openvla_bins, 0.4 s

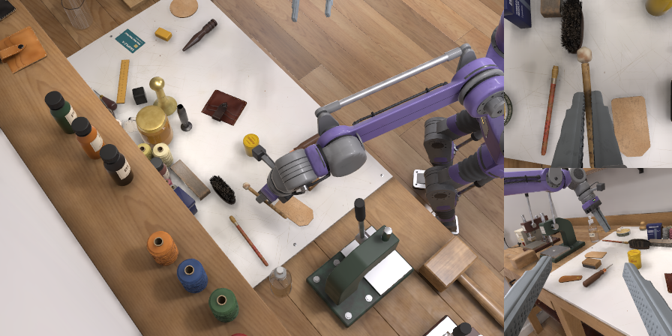R 155 -404 1509, -13 92 -37, -91 3 41, 80. L 26 69 1394, -27 27 92, 66 -65 38, 7. Camera 1380, -6 -45 -89

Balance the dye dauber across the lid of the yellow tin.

128 128 128 128 128 128 255 119 60 140 132 117 91 14
